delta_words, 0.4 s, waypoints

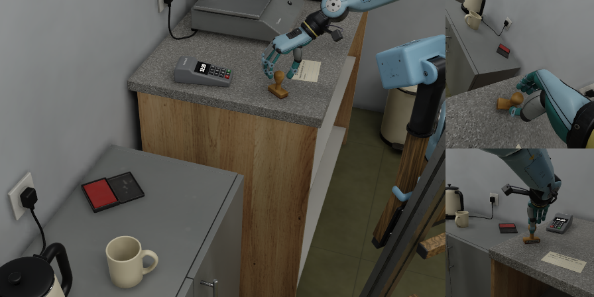R 172 884 1487, -20 98 -6, -94 -21 -27, 46, tips 15 16 124, 21 77 125, 4 78 126, -12 78 122, -28 80 109. Camera 1103, 1 61 79, 100 -1 0

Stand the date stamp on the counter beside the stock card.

R right 20 up 82 near 1 tipaway 0 open 24t500488500i500512500m500511500r500511500l501509500
